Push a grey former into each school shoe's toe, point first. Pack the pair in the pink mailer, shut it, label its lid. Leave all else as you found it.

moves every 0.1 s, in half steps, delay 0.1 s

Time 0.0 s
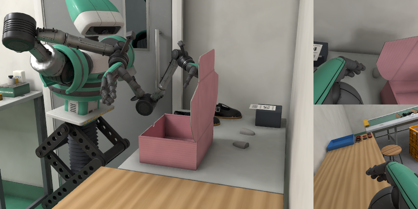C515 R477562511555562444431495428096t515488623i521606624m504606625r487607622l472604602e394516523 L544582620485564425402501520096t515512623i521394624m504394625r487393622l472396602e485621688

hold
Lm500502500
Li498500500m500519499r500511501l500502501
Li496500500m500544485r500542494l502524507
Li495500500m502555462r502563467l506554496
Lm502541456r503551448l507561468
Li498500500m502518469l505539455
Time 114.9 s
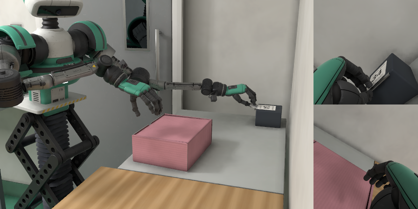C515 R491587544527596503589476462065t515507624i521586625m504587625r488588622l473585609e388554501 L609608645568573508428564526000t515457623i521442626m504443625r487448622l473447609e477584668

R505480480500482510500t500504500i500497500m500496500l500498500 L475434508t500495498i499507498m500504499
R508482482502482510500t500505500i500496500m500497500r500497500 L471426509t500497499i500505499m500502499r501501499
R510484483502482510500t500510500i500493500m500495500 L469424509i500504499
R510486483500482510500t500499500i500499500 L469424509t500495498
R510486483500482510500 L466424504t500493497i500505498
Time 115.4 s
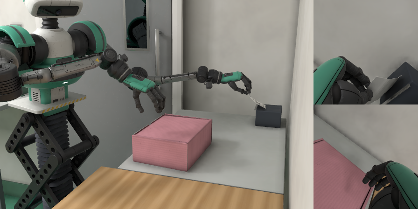C515 R493583540517598507596485476051t515516624i521580625m504583625r488582622l473583609e387550500 L603593647568573509428564526000t515457623i521445625m504446625r488451621l473448609e474585679

R508488482500482510500t500495500 L459426491t500491497i500506498m501503499
R508490482502482510500 L447430468t500493498i500505498
R508492482500480510500 L436436441500502500500t500492497
R508494482500480510500 L430444422
R508494482500482510500 L425450413500502500500i499506498m500504498
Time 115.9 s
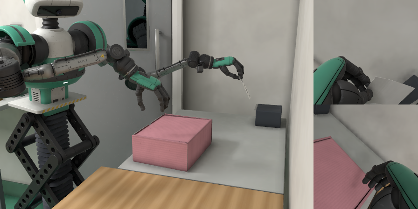C515 R495580535507599510600494492052t515514624i521580625m504580625r488581622l473583609e390547500 L591575642568573508428564526000t515457623i521445625m504446625r488450621l473448609e472585684

R508496482500482508500 L423454410500502498500
R508498484500480508500 L422458408500504498500
R506500484500480508500 L422464406
R506500482500482508500 L422470406t499494498i500505498
R506502482499482506500 L419476404500502500500t499492498i500506498
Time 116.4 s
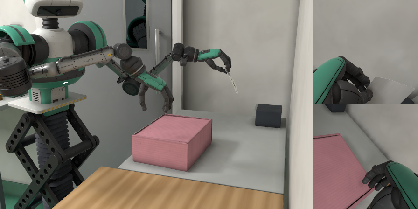C515 R497580531496599511599503510052t515514624i521580625m504580625r488581622l473583609e394546502 L572564620569572506429565528000t515457623i521445625m504446625r488450621l473448609e470590674

R506504482499480506500 L419482402500504500500t499492497e497510447
R504506483499480506500 L417490403500504500500t499493497i499505498e496510448
R504508483499482506500 L419496404500504500500t500492497i499506498
R504508483499484504500e514494507 L419502404t500491497
R503508485499482504500 L419510404500504498500
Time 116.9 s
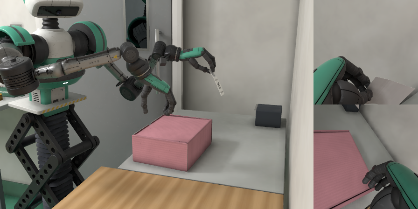C515 R498581527489599509596508526052t515514624i521580625m504580625r488581622l473583609e398546504 L551560596569572505430565529000t515457623i521445625m504446625r488450621l473448609e469593660

R501508485499482502500 L417516405t500493498e481506449
R501510485499484502500 L417526405t500491496i500507497e497496464
R503512485499486502500 L421532410500502500500e512484474
R502512483499486504500 L426540417500504500500m500505498l500501500e515482478
R503512485499484502500 L435542425e513484476
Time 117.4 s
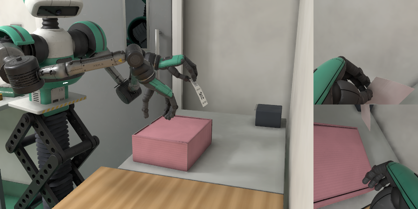C515 R498583522485599507591511540052t515514624i521580625m504580625r488581622l473583609e402546506 L531565572570571503432566530000t515457623i521446625m504446625r488450621l473448609e466593649

R501512485499484502500 L438544433500504500500e513484476
R499510488499488502500 L455534451e505488480
L478518477e502494489
L495504495
Lt499495499i499504499m500503499r500499500
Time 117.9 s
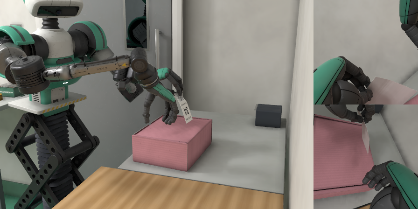C515 R498586519482598504586514549052t515514624i521580625m504580625r488581622l473583609e405546508 L518574558571571502433567532000t515457623i521446625m504446625r488450621l473449609e468590644

hold
L498504500
L496528499t499494498
L492552500
L482560509
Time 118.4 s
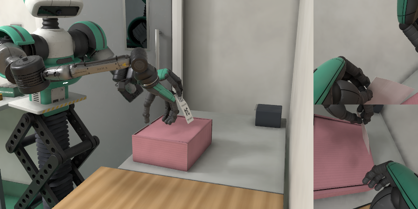C515 R498586519482598504586514549052t515514624i521580625m504580625r488581622l473583609e405546508 L517576558571571501433567532000t514457624i521445625m504446625r488449621l473449609e468590644

L469552516
L461546518500500502500t502492497r500499500
R503500505 L463546517502500508500t503492497l500501500
R515502529 L468546514505500511500e487512513
R531504560 L476546512508500515500
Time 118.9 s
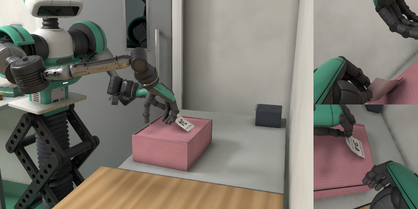C515 R498586519482598504586514549052t515514624i521580625m504580625r488581622l473583609e405546508 L510589561569572501431565532000t514458624i521446625m504446625r488449621l473449609e463596650

R542506587 L483542508509500518500
R546510598 L489538507509500520500t501494498
R544512598 L493524504t500498500i500501500m500501500
R540516589e543498543 L496508501503500505500t500501500i500499500m500499500l500499500
R529530567 Lt500501500i500499500m500498500r500498500l500498500
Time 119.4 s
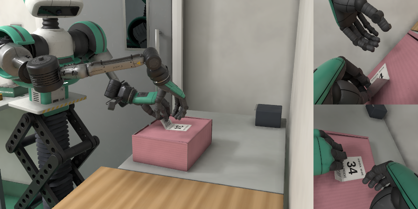C515 R508588539482598504586514549052t515514624i521580625m504580625r488581622l473583609e415547516 L506599563559580506424553536000t515458624i521445625m504447625r488448621l473449609e460598651

R519546545 Lt500502500i500498500m500497500r500497500l500497500
R511558530 Lt499503500i500497500m500497500r500497500l500497500
R508552525 L500500500t499505500i500496500m500496500r500496500l500496500
R505534519 Lt499505500i500498500
Lt499504500
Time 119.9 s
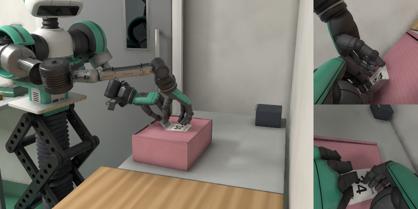C515 R513599551482598504586514549052t515514624i521580625m504580625r488581622l473583609e420551523 L506600563558581507423553536004t515461624i521442625m504443625r488445621l473446609e460598651

Lt499503500
hold
hold
R500500500
hold
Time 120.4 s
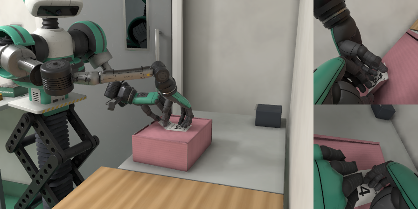C515 R513601552482598504586514549052t515514624i521580625m504580625r488581622l473583609e420552523 L506600563559581507423553536009t515465624i521441625m504441625r488443621l473444609e460598651

R500502500 Lt499500500
hold
Lt499499500
hold
hold
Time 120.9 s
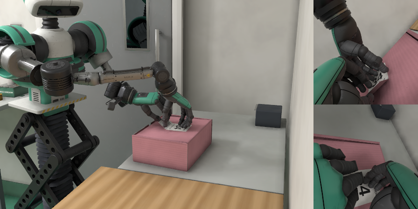C515 R513601552482598504586514549052t515514624i521580625m504580625r488581622l473583609e420552523 L506600563559581507423553536009t515465624i521441625m504441625r488443621l473444609e460598651

R500500500 Lt499499500
hold
hold
L493500504502500508500t499501500m500499500r500499500l500499500
L483500508506500515500t500504500i500498500m500497500r500496501l500493500
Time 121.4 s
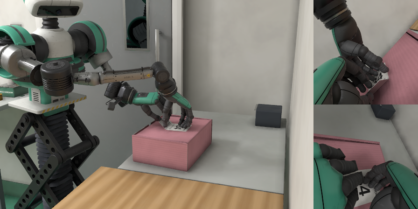C515 R513601552482598504586514549052t515514624i521580625m504580625r488581622l473583609e420552523 L506600563559581507423553536007t514463624i521441625m504441625r488443621l473444609e460598651

R498500500 L478498511509500518500t500505501
L478496511508500517500t500505501l500494500
L478486518505500511500i500499500r499498500
R500500500 L477470526t501503500i500497500m500498500r499497500l500497500
L481454540500500498500t501508500i500492500m500493500r500491500l499492500
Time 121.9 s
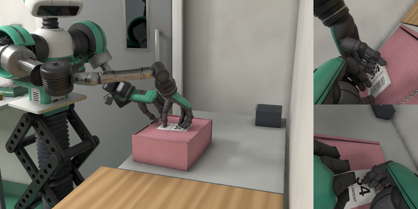C515 R513601552482598504586514549051t515514624i521580625m504580625r488581622l473583609e420552523 L501599566548587511417541539015t514468624i521439625m504438625r488439622l473436609e459598649

L487446550498500492500t500513500i500487500m500487500r500487500l500489500e515498529
L506452568496498491500t500514500i500486500m500486500r500487500l500487500e519496555
L525464585496498491500t500509500r500491500l500491500e518494576
L538472596496500491500
L542476597498500490500
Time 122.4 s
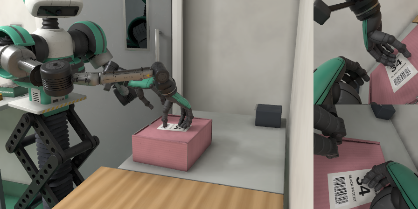C515 R513601552482598504586514549051t515514624i521580625m504580625r488581622l473583609e420552523 L500588580552585509419546537045t515483624i521423625m504423625r487423622l473422609e462598660

L544476596498500490500
L541478591496498493500
L527486559
L510494524500500498500
hold
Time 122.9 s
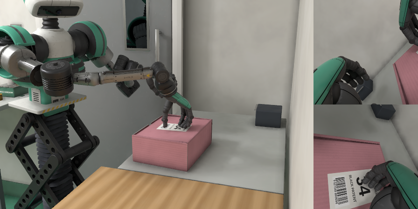C515 R513601552482598504586514549051t515514624i521580625m504580625r488581622l473583609e420552523 L510582602558581506423552536047t515484624i521422625m504422625r488422622l473420609e462594684

hold
hold
hold
R500500502
R501502504
